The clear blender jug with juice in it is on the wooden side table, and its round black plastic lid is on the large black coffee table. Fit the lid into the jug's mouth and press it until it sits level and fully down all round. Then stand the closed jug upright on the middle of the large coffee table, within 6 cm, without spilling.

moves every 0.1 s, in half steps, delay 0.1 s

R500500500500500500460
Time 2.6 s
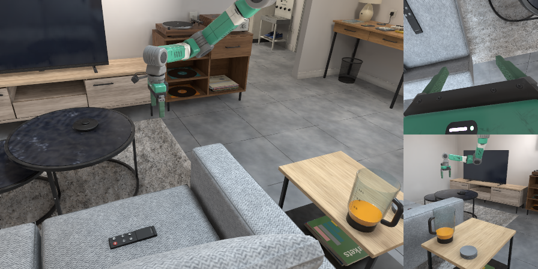C530 R457638540500600500459500591110e500585615

R503500497500500500460
R508500491500500500460
R518498482500498500460
R528496473500498500471
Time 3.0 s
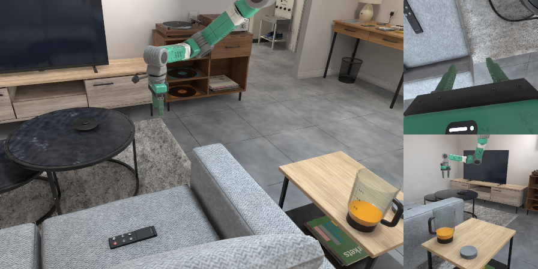C530 R458638539500600500459500591059e500585615

R543496460498494501500
R554496451498490499500
R567494439496480499500
R577492428496470499500e495504468
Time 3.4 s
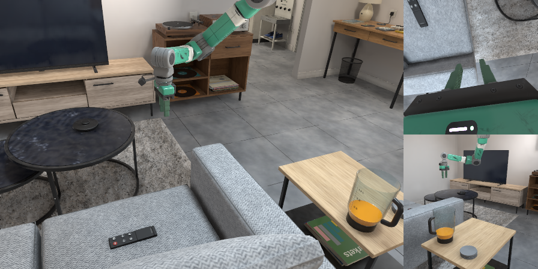C530 R467638531500600499455501589040e501587612

R583492426494462500500e490500467
R583492426492456500500
R584494430491452498500
R584492430491450498500
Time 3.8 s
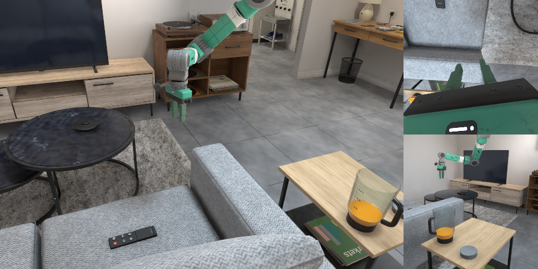C530 R483636517501600495433505574040e500588605

R584492432491450498500
R587494433489450499500e490496457
R585494435489452499500
R586494439489452499500
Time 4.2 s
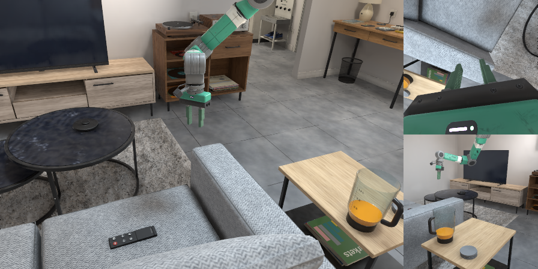C530 R502634502505599489410509543040e498587594

R591496440491450498500
R591496442491450498500
R594496443491450498500
R593496448491452498500e500492442
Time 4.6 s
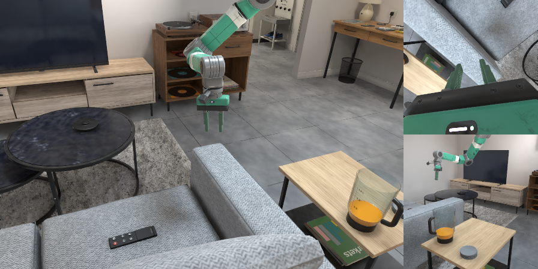C530 R520634490510598486401511510040e498587583

R597498453489450499500e502490443
R598498457489450499500e504492443
R602502464491450498500e510496443
R603502466491452498500e515498444
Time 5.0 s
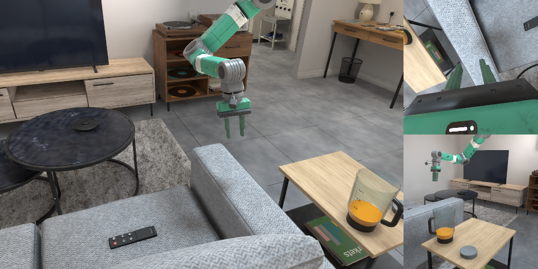C530 R537633483515598484403511480040e498585574

R604504472489452499500e517496445
R603506476489452499500
R605506480491450498500
R605506482491450498500
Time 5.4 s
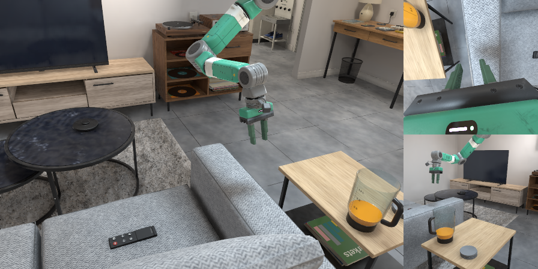C530 R558634477520597484415509448040e501585563

R606506486491452498500
R607508488491452498500
R607510488491450498500
R605510490489450499500e538488439
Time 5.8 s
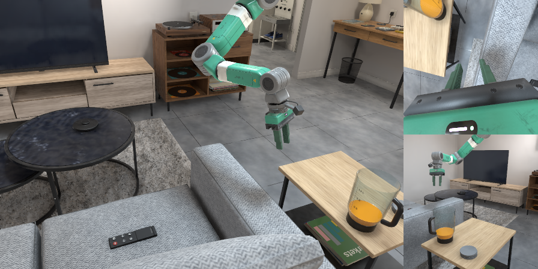C530 R579636475526596486437506422040e508584551

R608510491489450499500e542486438
R605510494491452498500e547488440
R607510494491452498500e553490441
R605512496491452498500e558488443
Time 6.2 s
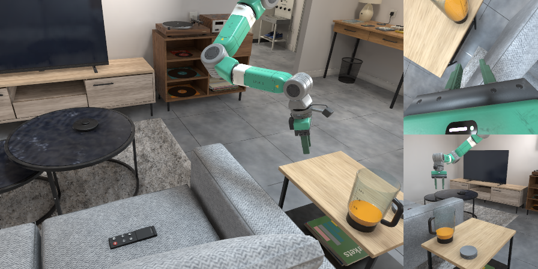C530 R600638473531595490467501406040e516582539

R609512495491454498500e567488445
R612512497491458498500e574486447
R610512497493466498500
R598512499496476499500
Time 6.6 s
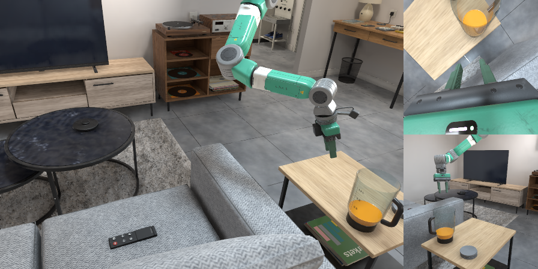C530 R621641472534594495497495400040e530579527

R580510497496486499500
R564508498498492499500
R546506499
R529504500
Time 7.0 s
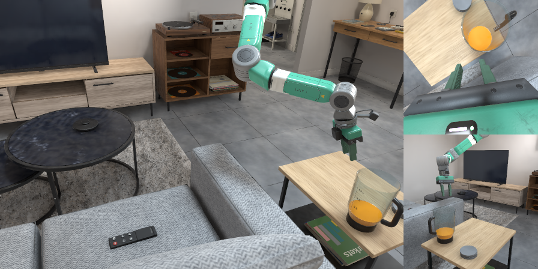C530 R636643472534594497507494400040e543578521

R516502499
hold
hold
hold
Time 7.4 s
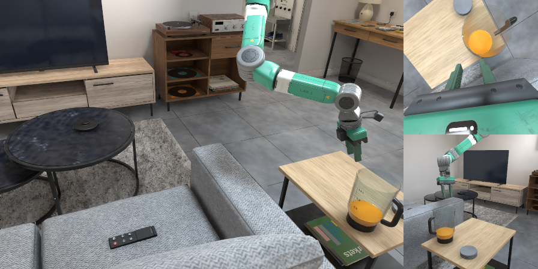C530 R640643472535594497507494400040e547578520

R504500501
R513502500
R524504503
R535506504
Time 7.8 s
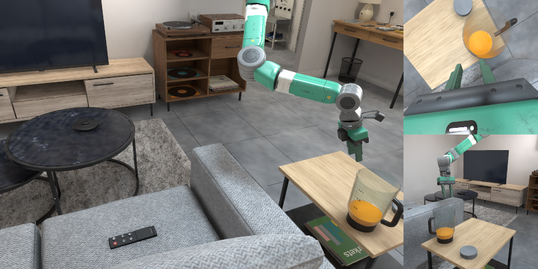C530 R642643472535594496507494400040e548578520

R549510504
R560514505e553492489
R564520506e559492489
R560524505
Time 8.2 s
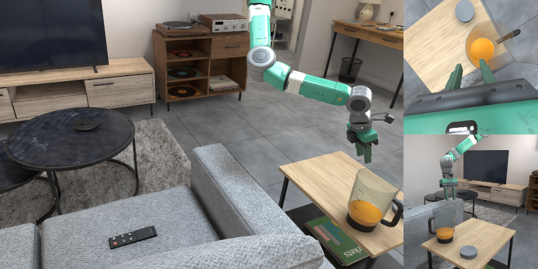C530 R652646473535594497507494400040e558576518

R549526504
R535526504
R520524503
R508516500
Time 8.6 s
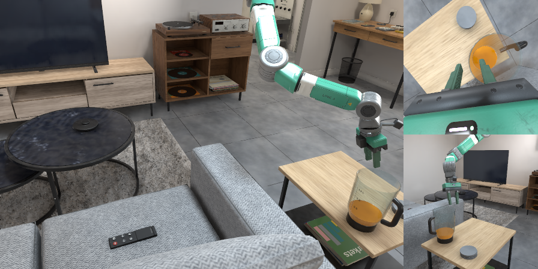C530 R660651474535594497507494400040e566577518

R502508499
hold
hold
R500500500
